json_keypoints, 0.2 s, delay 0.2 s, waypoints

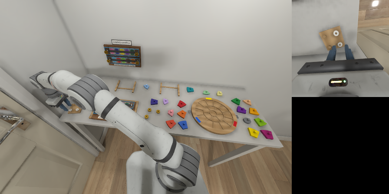R 482 572 875, 1 1 -100, -96 28 -1, 28. Base. Camera 1 138 1444, 65 -10 -75, -15 -99 0
{"arm": {"points": [481.5, 571.2, 995.2, 505.3, 565.0, 875.3, 459.4, 578.6, 875.0]}, "base": [0.0, 0.0, 0.000]}

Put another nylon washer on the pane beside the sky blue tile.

{"arm": {"points": [483.3, 570.9, 974.0, 507.1, 564.7, 854.2, 461.2, 578.2, 853.9]}, "base": [0.0, 0.0, 0.001]}
